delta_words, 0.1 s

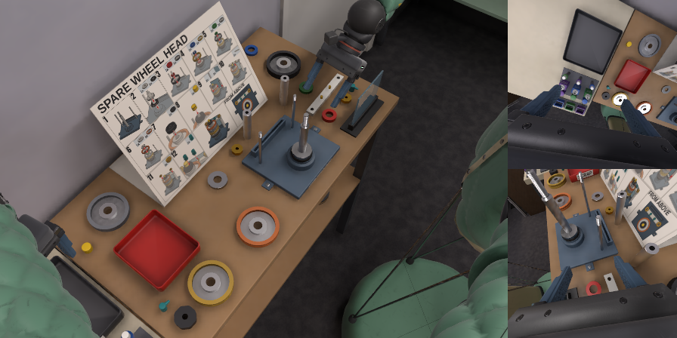R 160 936 818, -47 73 -50, -73 0 68, 77. L -331 717 251, 0 100 0, 47 0 88, 110. Camera 1903, -1 84 54, 100 1 0

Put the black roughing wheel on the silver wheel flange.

R left 9 down 8 away 40 tipaway 0 open 7 L right 0
